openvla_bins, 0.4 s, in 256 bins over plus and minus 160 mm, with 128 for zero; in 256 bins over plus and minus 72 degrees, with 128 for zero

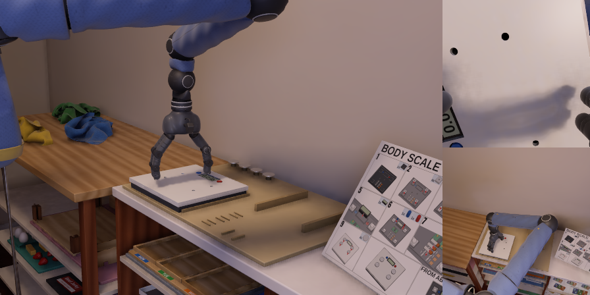R -117 63 1699, -2 96 26, -95 6 -31, 132, tips 0 -79 177, 15 77 179, -15 76 179. Base. Camera 588, 2 -97 -26

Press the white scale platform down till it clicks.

137 132 132 127 185 144 195 128 134 130 128 122 129 128 121 129 128 128 128
